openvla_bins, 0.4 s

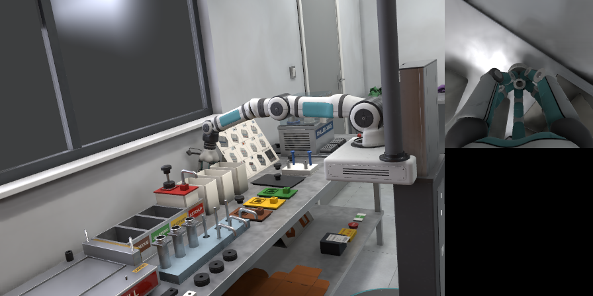R -74 146 2025, -9 97 22, 83 -5 55, 15, tips 0 -16 147, 16 -6 147, 9 13 146, -9 12 146, -13 -4 146. Base. Camera 616, -14 -97 -21

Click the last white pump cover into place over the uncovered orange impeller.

126 102 122 127 124 128 0 128 128 128 128 128 128 128 128 128 129 128 128 128 128 128 128 128 128
